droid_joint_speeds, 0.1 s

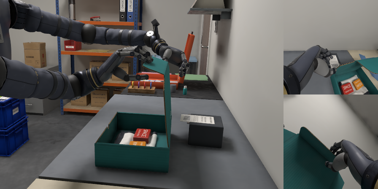R joints 67 27 -101 102 -55 -81 100, 624 -32 265, 98 1 -20, 19 19 96, 35, tips 16 24 124, 21 75 125, 5 73 125, -12 68 122, -28 69 110. L joints 69 47 -69 65 121 -40 13, 704 216 230, -1 -82 -58, -100 1 0, 35, tips 15 -22 125, 21 -72 125, 4 -72 125, -13 -73 122, -27 -75 109. Torso joints 719. Base. Camera 708 -821 386, -12 96 -24, 99 13 3

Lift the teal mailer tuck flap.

[0.09, 0.70, 0.19, 0.83, 0.73, 0.35, 0.26, 0.61, 0.000, 0.000, 0.000, 0.001, -0.030, 0.008, 0.000, 0.000, 0.000, -0.002, 0.021, -0.004, 0.002, 0.021, -0.004, 0.00, -0.01, 0.01, -0.03, 0.02, -0.02, -0.02, 0.63, 0.000, 0.000, 0.000, 0.000, 0.000, 0.000, 0.000, 0.000, 0.000, 0.000, 0.000, 0.000, 0.000, 0.000, 0.000, -0.005, 0.000, 0.000, 0.01]
